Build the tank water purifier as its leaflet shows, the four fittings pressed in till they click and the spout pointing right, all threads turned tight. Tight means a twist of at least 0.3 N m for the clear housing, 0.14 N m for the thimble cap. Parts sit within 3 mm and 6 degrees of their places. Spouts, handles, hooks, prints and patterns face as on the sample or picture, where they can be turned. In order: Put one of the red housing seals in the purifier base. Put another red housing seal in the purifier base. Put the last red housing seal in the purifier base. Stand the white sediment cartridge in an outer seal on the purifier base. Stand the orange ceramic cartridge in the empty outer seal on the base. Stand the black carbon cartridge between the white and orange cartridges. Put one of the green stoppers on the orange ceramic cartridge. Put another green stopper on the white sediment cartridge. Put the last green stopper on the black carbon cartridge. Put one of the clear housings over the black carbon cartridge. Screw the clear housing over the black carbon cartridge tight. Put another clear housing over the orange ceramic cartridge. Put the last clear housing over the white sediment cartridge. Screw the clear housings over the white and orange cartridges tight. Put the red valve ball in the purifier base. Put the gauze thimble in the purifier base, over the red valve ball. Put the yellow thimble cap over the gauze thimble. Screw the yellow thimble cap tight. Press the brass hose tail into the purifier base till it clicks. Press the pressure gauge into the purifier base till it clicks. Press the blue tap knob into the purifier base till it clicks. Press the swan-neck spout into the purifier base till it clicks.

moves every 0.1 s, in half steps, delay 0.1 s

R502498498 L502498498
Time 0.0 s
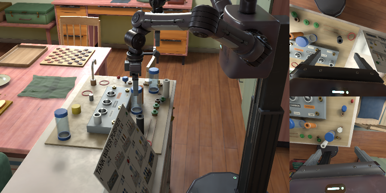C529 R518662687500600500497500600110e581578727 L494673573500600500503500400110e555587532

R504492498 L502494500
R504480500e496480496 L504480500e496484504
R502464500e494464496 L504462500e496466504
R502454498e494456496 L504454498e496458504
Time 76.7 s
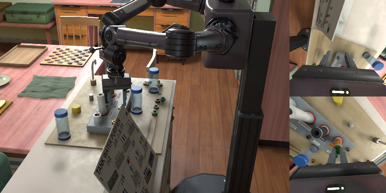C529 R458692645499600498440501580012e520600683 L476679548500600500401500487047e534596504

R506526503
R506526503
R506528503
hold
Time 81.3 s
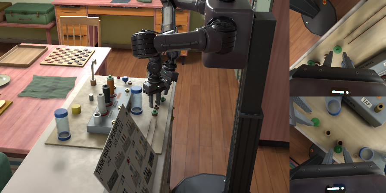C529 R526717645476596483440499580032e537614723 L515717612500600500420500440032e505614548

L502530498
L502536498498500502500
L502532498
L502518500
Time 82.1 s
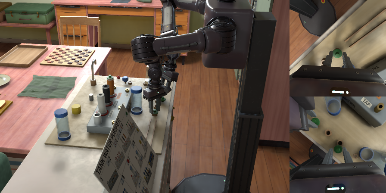C529 R526717645476596483440499580032e537614723 L515725612499600499420499440032e505619549

hold
L502498500
hold
L502498500500500500494
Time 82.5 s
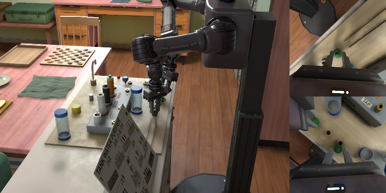C529 R526717645476596483440499580032e537614723 L515725612500600500420500440026e505619549

hold
L502498500500500500494
hold
L502500500500500500495
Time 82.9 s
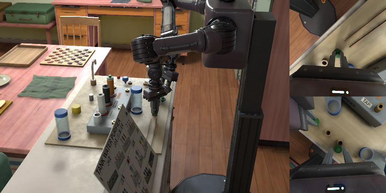C529 R526717645476596483440499580032e537614723 L515725612500600500420500440014e505619549

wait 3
L502500498500500500496
hold
hold
L500478498
L498452498
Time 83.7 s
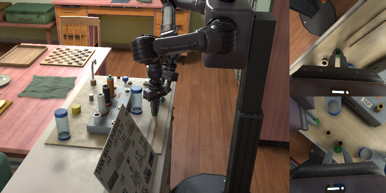C529 R526717645476596483440499580032e537614723 L515725612500600500420500440012e505618549

Re500500500 L488420497e501448486
L478396496e505430484
L467382495e512418475
L459384491e518412480
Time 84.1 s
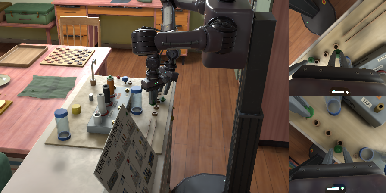C529 R526717645476596483440499580032e537614723 L511705612500600500420500440012e506603544

L447404488e519428486
L429430486e518438494
L404464482e512458501
L382482480e503484510
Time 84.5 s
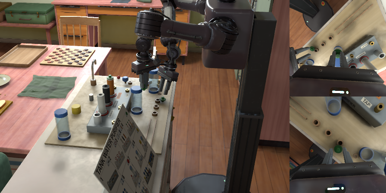C529 R526717645476596483440499580032e537614723 L494686608500600500420500440012e510589542

L376492476e494502521
L375494474e490504529
L382492476e487506541
L390492479e486512549
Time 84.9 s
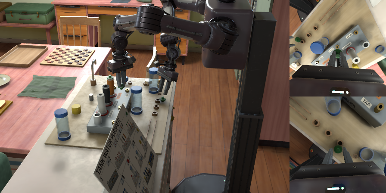C529 R525717645476596483440499580032e537614723 L469685604501600500420501440012e508590547

L416502485e487522541
L449512490
L477516494
L496516496
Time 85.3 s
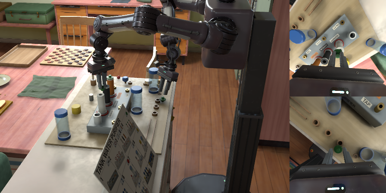C529 R526717645476596483440499580032e537614723 L452686601500600500420500440012e506593554

L504512498
L504508500
L504504500
hold
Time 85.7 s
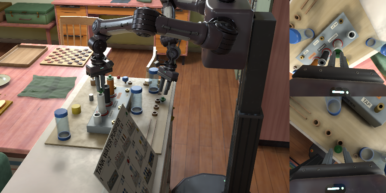C529 R526717645476596483440499580032e537614723 L452689601500600500420500440012e506595554

hold
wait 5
L500500496
L497502494
L500504496
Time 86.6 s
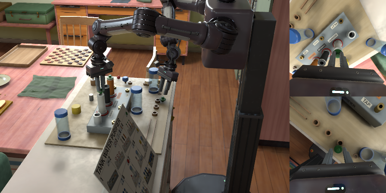C529 R526717645476596483440499580032e537614723 L452689600500600500420500440012e506595554

L502506498
L504508500
L504506500
L504502500
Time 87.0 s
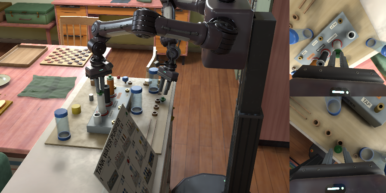C529 R526717645476596483440499580032e537614723 L452691600500600500420500440012e506596554

hold
hold
hold
R502514500504498502500 L504510500
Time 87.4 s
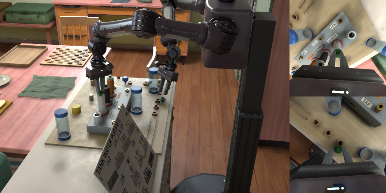C529 R526717645476596483440499580032e537614723 L452691600500600500420500440012e506596554

R502530500508498501500 L508520499
R502534498 L508526497
R500530498 L508526495
R502518500e497506494 L508522495
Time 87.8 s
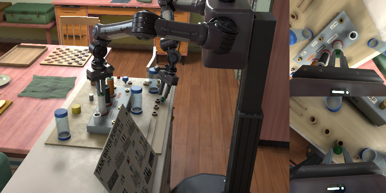C529 R526724645475596486439496579032e535619720 L452694601499600500420500440012e505597554

R500506500
hold
hold
hold
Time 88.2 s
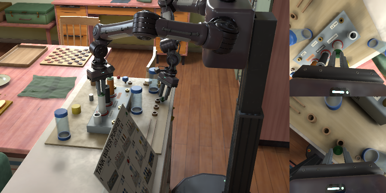C529 R526725645475596486439496579032e534618719 L452694601499600500420499440012e505598554

hold
hold
R498498498
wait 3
L506516496
L506510496
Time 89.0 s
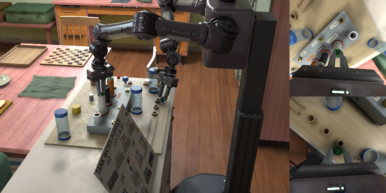C529 R526725645475596486439496579032e534618719 L452694601499600500420499440012e505598554

L506506496
R502498498500500500494 L506500496500500500514
hold
hold
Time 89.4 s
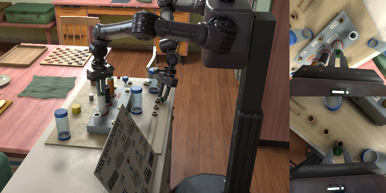C529 R525725645476596486439496579032e534618719 L452694601499600500420500440012e505597553

hold
R504500500500500500494
hold
R502500500500500500494 L502498500
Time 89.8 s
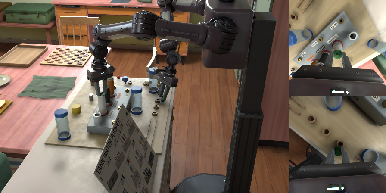C529 R525725645476596486439496579020e534618720 L453694600499600500420500439026e505597553

hold
R502500500500500500495
hold
R502496500 L504494500
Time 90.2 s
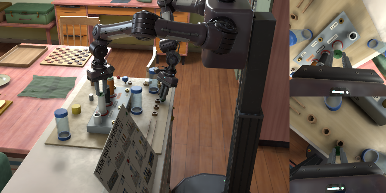C529 R525725645476596486439496579012e534618720 L453694600499600500420500440026e505597553

R500478500500500500496 L504476498
R494456497500500500496 L507458489
R471432488 L519454464
R444416479502502500500e489442483 L533460435e521470440
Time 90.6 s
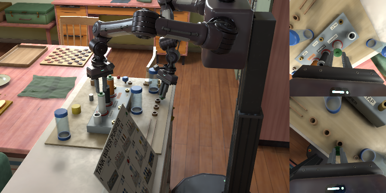C529 R524718645476596486439496579012e535613720 L453688599499600500420499440026e507593548

R425412472502502498500e486438475 L544472406e533474415
R415414469502500496500e488446473 L550480385e542484400
R411414469e487452471 L554484379e552492399
R409418470500500498500e487458467 L554486383
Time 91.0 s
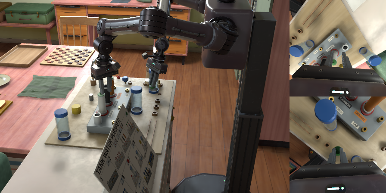C529 R506699639478597487439497580012e532600714 L463682577499600500420499440026e518588525

R405434470500500498500e480470454 L555488389
R395452469500500498500 L552486399
R387472465500500496500 L540488422
R385486464 L526492450
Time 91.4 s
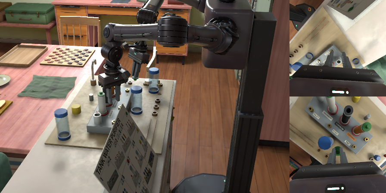C529 R484686632480597487439498580012e526596702 L474679553499600501420500440026e532590507

R385492466500500498500e468506408 L512496475
R393494471e474506402
R420500479500500500500
R451510488
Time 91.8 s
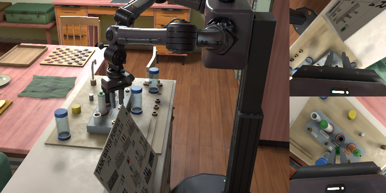C529 R459684624483598487439500579012e521597684 L476679548499600500420500440026e534591505

R478514496
R498516502
R502514504
R502510504
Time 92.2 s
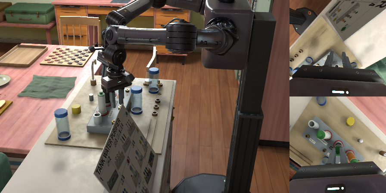C529 R454688622483598487439500579012e520600680 L476679548499600500420500440026e534591505

hold
hold
hold
L504498502
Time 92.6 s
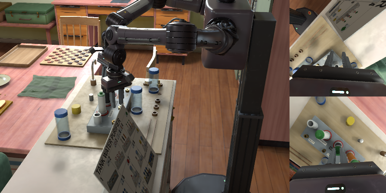C529 R454689622483598487439500579012e520600680 L476679548499600500420500440026e534591505

hold
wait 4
R506498505
L504496504
hold
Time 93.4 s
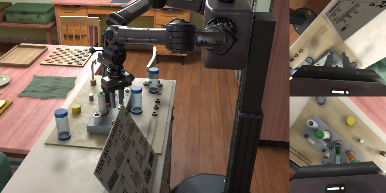C529 R455689623483598487439500580012e520600681 L476679548499600500420500440026e534591505

hold
R504500502
hold
R504500502502500500500
R504502500504500498500
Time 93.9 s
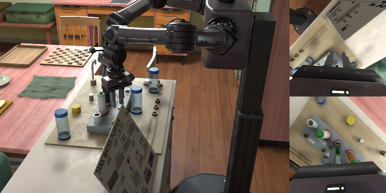C529 R455689623483598487439500580012e520600680 L476679548499600500420500440026e534591505

R504504500
R504506500
R504508502
R502508504
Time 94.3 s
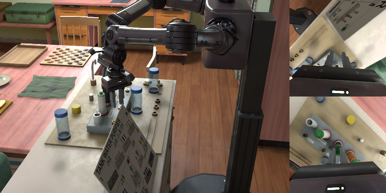C529 R455690622484598489439499579012e520601679 L476679548499600500420500440026e534591505

R502504504
hold
R504500502
hold
hold
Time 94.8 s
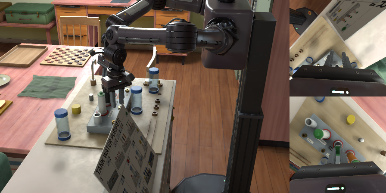C529 R455691622484598489439499579012e520602679 L476679548499600500420500440026e534591505

R504506502
R504516502
R504524502
R504526502
R506524503
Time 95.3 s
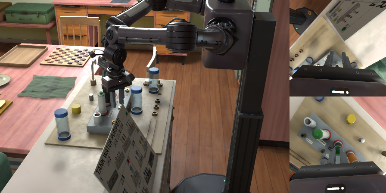C529 R454693622484598489439499580012e519603678 L476678548499600500420500440026e534591505

R506526503
hold
hold
R506520503502500498506
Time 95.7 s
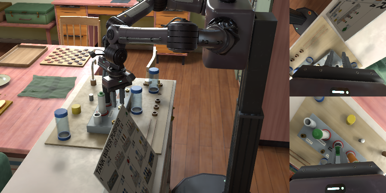C529 R454693622483598488439499580012e519604678 L477679548499600500420500440026e534591506

R506512503
R504506504
R504502504500500498514 L502498502
R506500503
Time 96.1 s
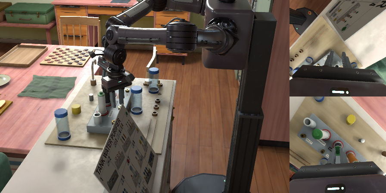C529 R454694622484598489439499580019e519604678 L476679548500600500420500440026e534591506

hold
hold
R504494502 L504498506500500500540
R504478504 L508500521500498500540
